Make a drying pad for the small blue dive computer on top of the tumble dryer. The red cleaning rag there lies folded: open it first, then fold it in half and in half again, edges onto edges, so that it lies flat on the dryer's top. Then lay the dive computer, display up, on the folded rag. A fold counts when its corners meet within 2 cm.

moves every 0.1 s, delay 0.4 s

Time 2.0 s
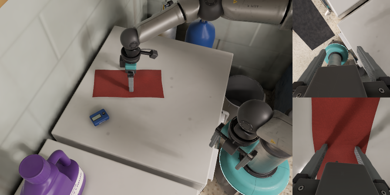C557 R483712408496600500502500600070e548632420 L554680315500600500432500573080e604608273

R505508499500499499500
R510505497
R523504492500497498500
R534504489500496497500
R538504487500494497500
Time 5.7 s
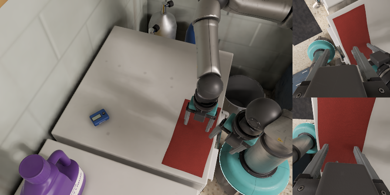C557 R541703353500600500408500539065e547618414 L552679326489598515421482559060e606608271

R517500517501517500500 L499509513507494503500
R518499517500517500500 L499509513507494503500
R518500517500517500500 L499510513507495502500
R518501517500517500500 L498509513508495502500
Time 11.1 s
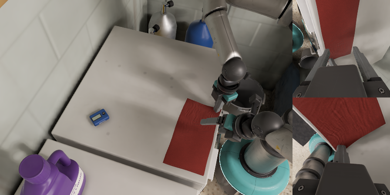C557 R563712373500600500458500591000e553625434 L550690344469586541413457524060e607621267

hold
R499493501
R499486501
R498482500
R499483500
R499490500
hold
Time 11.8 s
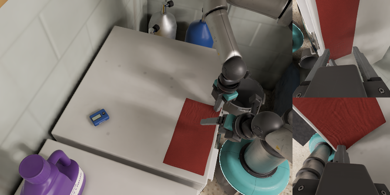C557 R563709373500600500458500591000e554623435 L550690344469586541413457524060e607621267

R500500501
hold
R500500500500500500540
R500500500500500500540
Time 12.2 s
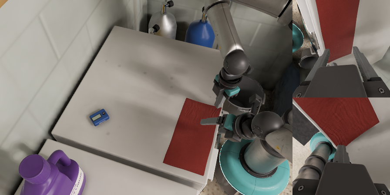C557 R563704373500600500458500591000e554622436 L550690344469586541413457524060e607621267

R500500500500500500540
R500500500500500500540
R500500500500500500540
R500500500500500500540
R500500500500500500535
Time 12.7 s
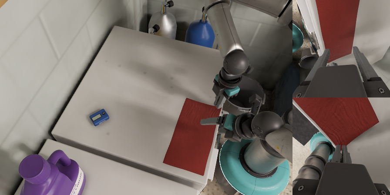C557 R563704374500600500458500591013e555622436 L550690344469586541413457524060e607621267

hold
hold
hold
hold
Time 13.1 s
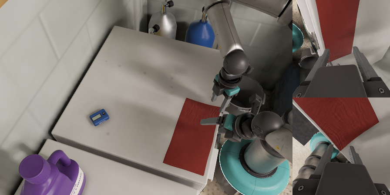C557 R563704374500600500458500591044e555622436 L550690344469586541413457524060e607621267

hold
R502510502500502500495
R503520504500503500500
R502520503500502500500
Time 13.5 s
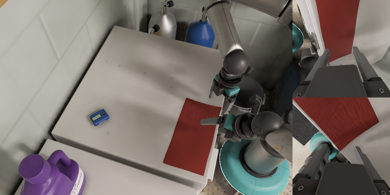C557 R563704374500600500458500591070e555622436 L550690344469586541413457524060e607621267

R500514501500501500500e498504497
R500507500e498499496
Re499498499
hold
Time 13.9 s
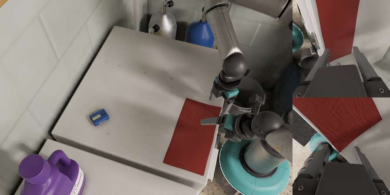C557 R563710375500600500461500592065e554625436 L550690344469586541413457524060e607621267

hold
R500500500500500500460
R500500500500500500460
R500500500500500500460
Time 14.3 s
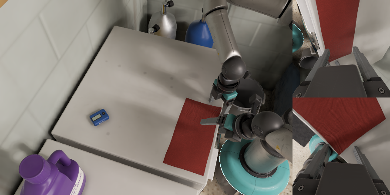C557 R563712375500600500461500592065e554624435 L550690344469586541413457524060e607620267

R500500500500500500460
R500500500500500500490
R500500500500500500490
R500500500500500500490
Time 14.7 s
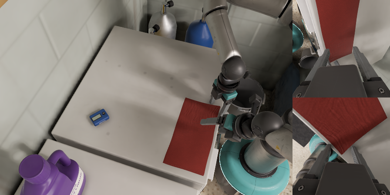C557 R563712375500600500461500592044e554625435 L550691344469586541413457524060e607620267

R500500500500500500490
R500500500500500500490
R500501500500500500490
R500501500500500500492
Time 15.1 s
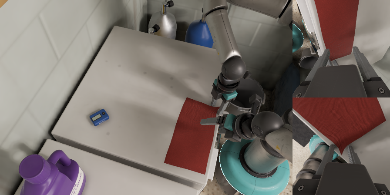C557 R563712375500600500461500592030e554625435 L550690344469586541413457524060e607620267

R500500500500500500493
hold
R500501500500500500495
hold
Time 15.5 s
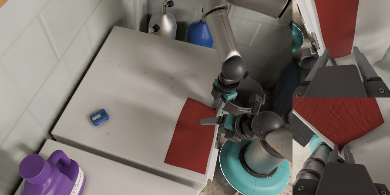C557 R563712375500600500461500592010e554625435 L550690344469586541413457524060e607620267

hold
hold
hold
R498486501 L502504506501500502500
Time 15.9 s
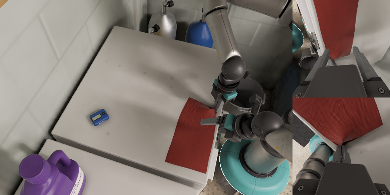C557 R563712375500600500461500592002e554625435 L550690344469586541413457524060e607620267

R496473501 L505508513502499505500
R492468500 L509510519503499506500
R488469500 L510511522503499507500
R483470500 L509512522503499508500
R483473500 L509511522503499508500
R489484500 L505507514502499505500
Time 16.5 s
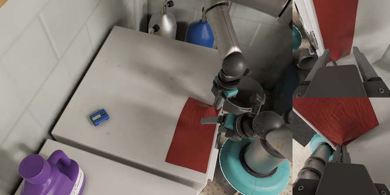C557 R562705375500600500461500592002e556621438 L551693347465583542415452523060e606623268

hold
R500500500
hold
hold
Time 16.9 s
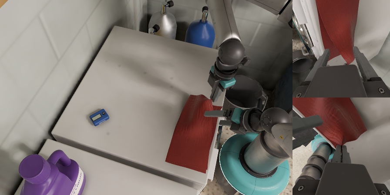C557 R556694375500600500461500592002e557617440 L555697356456578545420444520060e605632269

hold
hold
L492504510501500502500e498520505
L484509519502499504500e495536513
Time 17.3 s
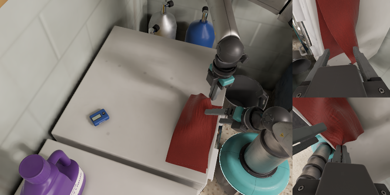C557 R556693375500600500461500592002e557617440 L555698357455577545421442519060e605634269

L488508515e496527511
hold
hold
hold
R499500500 L500501500500500500460
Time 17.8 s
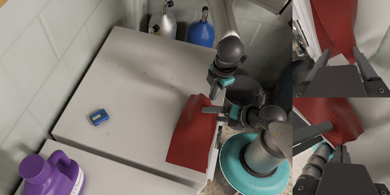C557 R556693375500600500461500592002e557617440 L552700361453575546422440518060e604641272

L500500500500500500460
L500500500500500500460
L500500500500500500460
L500500500500500500464
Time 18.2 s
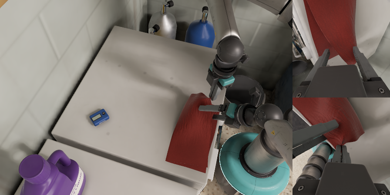C557 R556693375500600500461500592002e557617440 L551700362452575546422439518060e604643273

hold
hold
hold
hold
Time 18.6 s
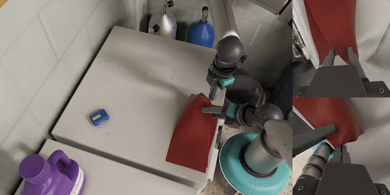C557 R555693375500600500461500592002e557617440 L551700362452575546422439518027e604643273

hold
hold
hold
hold
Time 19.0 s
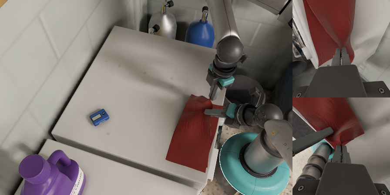C557 R555693375500600500461500592002e557617440 L551700362452575546422439518002e604643273

R500500500500500500538 L498496501
R500499501 L496492501499500500500e498500502
R500498505 L495490502496500499500e494500507
R500496509 L495489502492499498500
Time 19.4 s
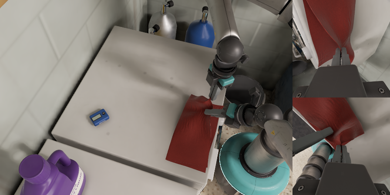C557 R555693375500600500461500592002e557617440 L551700362452575546422439518002e604643273

R500493514 L495488503487497496500
R498492519 L494487503484496495500
R495492523 L492487503483497494500
R492492525 L488487504483498492500
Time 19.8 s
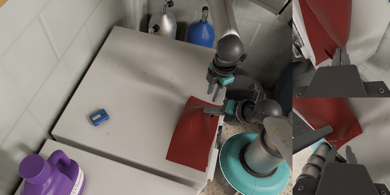C557 R556692377500600500461500592032e559617442 L549696363453578541421442521002e601642275

R486495529 L481488506486499488500
R479497533 L476488509490499485500
R475499533 L473489510493500485500
R473500532 L472491510495500486500
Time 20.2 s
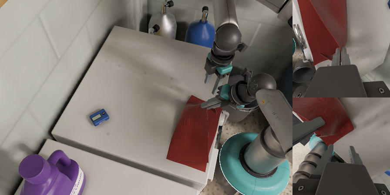C557 R554689385500600500461500592040e564619449 L546691364458588522417453528002e593633285

R469501530 L471496510499500491500
R464503528500500501500 L470502511503500496500
R460504526 L470507509507500501500
R459504524 L470510509509500505500
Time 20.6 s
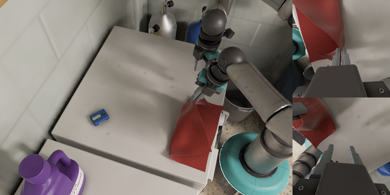C557 R544688400500600500461500592040e575624459 L534686368480598507408478533002e585626308

R460503521e491493491 L468514509510500508500
R464503519 L467520510511500510500
R476502513 L468528511511500512500
R490502505 L471534510510500513500
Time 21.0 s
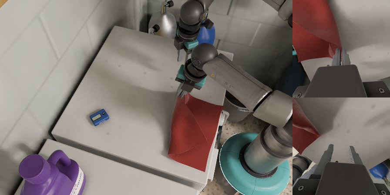C557 R528689412500600500461500592040e575625460 L522688373481597516408477532002e584629319

L481525506507499509500
L492511502
R500499500
L500500500500500501500
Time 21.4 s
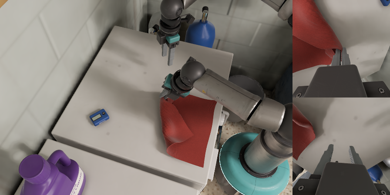C557 R518690418500600500461500592040e572623457 L511697377469591529412461528002e585636321

hold
hold
hold
hold
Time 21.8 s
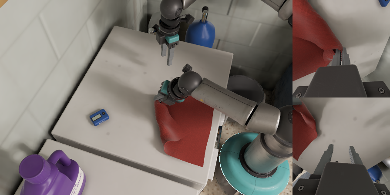C557 R518690418500600500461500592040e571623457 L507702378464587532415455526002e586642323

hold
hold
hold
hold
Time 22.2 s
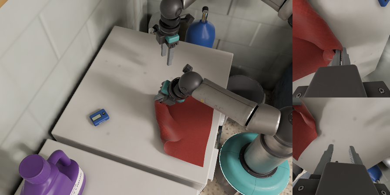C557 R518690418500600500461500592040e571623457 L507702378463587533415454526002e586642322

hold
L500498500500500500540
L499496500500500500540
L499495500500500500540
L499495501500500500540
L496495503502500502540
L491494505503500505535
L486494509505499510500
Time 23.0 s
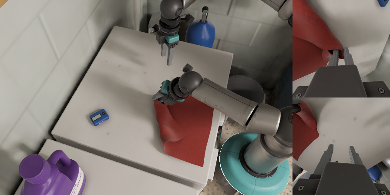C557 R518690418500600500461500592040e571623457 L507701378463587532415454526017e585642322

L481494513506499514500e501504498
L481497515507498515500e501506500
L482499516508498516500
L486502516509499516500
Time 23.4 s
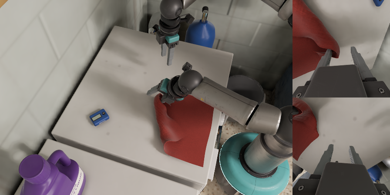C557 R518690418500600500461500592040e571623457 L505699379460585534416451525053e585641322

R500500500 L489503514510500515500
L493503511509500513500
L498501506507500509500
L505496496500500500500
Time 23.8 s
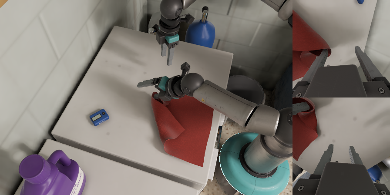C557 R518690418500600500461500592040e571623457 L497698386441568542431430516070e586646322

L510492485493500491500
L513490480489500486500
L515490480488500485500
L516490481488500485500e494474497
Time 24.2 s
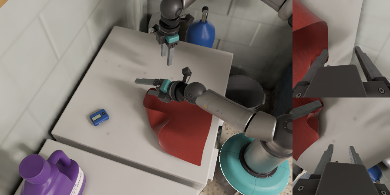C557 R518690418500600500461500592040e571623457 L494699390431554549442419508070e588651321

L515490481488500485500e496473501
L514490481489499486500
L514490481489499486500
L515490480488500485500
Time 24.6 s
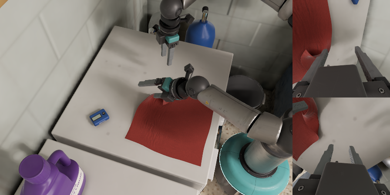C557 R518690418500600500461500592040e571623457 L499695382441570541430431517070e586643316

L514491481489500486500
L509494489493500491500
hold
hold
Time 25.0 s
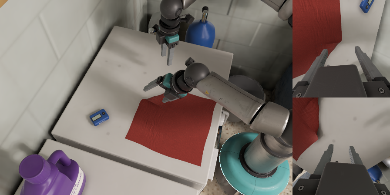C557 R518690418500600500461500592040e571623457 L506690373460588525416454527070e584632319

hold
R499507480500500500473 L512508484497500496460
R497513460500499500500 L524516467495500490460
R497516450e473491471 L529520456494499488460
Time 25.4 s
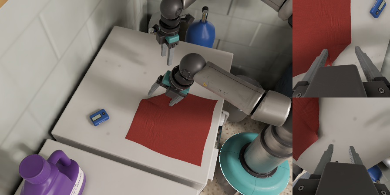C557 R518690418500600500461500592040e571623457 L509688369470594517411466531070e584630322

R497516451500499500500 L530520458493500487460
R497516453 L531520460493500487463
R497517454499499500500 L528522461493500488500e505504478
R497525462e481504468 L523529467494500490500
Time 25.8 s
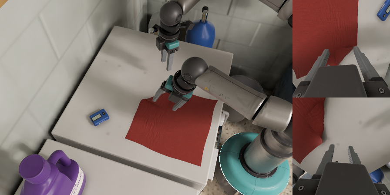C557 R517694407500600501460499592026e564621449 L516692360478597513409475532054e585631312

R499532474 L516534478496500493500
R499530487 L509531489498500496500
R499523495 L503524495
R499512500 L500512500
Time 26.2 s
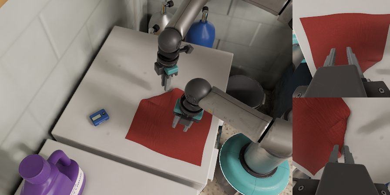C557 R515701387500600500459500591013e554621435 L528701343495600502406494533018e586634303

hold
hold
hold
R497502508
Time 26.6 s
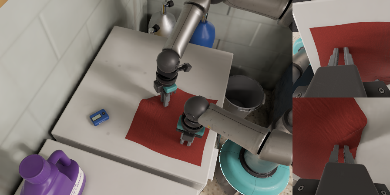C557 R515712382500600500459500591013e551624430 L531712338500600500406500534013e587639303

R493503516
R491503522
R490503523
R490503523
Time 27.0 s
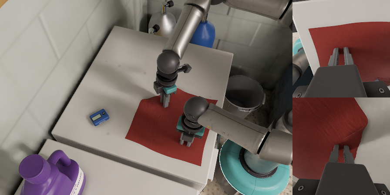C557 R514712383499600500459500591013e552624431 L531712338500600499406500534013e587639303

R491503523
R491503523
R490504524
R490503523
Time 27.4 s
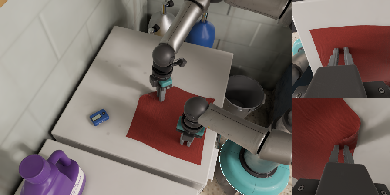C557 R511712389500600499459500591012e553625434 L531712338500600500406500534013e587639303

R490503524e504499505
R490501524
R490498524
R491491522
